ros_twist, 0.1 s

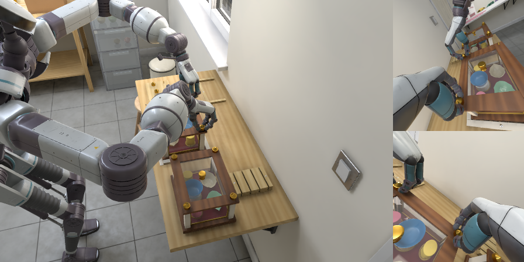R 750 -115 165, 0 0 -100, 99 13 0, 13, tips 19 40 153, 34 73 154, 8 74 154. L 749 118 166, 1 1 -100, -44 90 0, 13, tips 20 -42 153, 34 -77 155, 8 -73 154. Base. Camera 474 -1040 1067, 19 69 -70, 97 -25 1

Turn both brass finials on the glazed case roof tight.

right_twist: {linear: {x: 0.002, y: 0.004, z: 0.000}, angular: {x: 0.02, y: 0.06, z: -1.27}}
right_gripper: {position: 0.000}
right_thumb: {thumb_x: 0.000, thumb_y: 0.000, thumb_z: 0.000}
right_index: {index_x: 0.000, index_y: 0.000, index_z: 0.000}
right_middle: {middle_x: 0.000, middle_y: 0.000, middle_z: 0.000}
left_twist: {linear: {x: -0.007, y: 0.001, z: -0.009}, angular: {x: -0.04, y: 0.02, z: -1.31}}
left_gripper: {position: 0.000}
left_thumb: {thumb_x: 0.000, thumb_y: 0.000, thumb_z: 0.000}
left_index: {index_x: 0.000, index_y: 0.000, index_z: 0.000}
left_middle: {middle_x: 0.000, middle_y: 0.000, middle_z: 0.000}
cmd_vel: {linear: {x: 0.000, y: 0.000}, angular: {z: 0.00}}
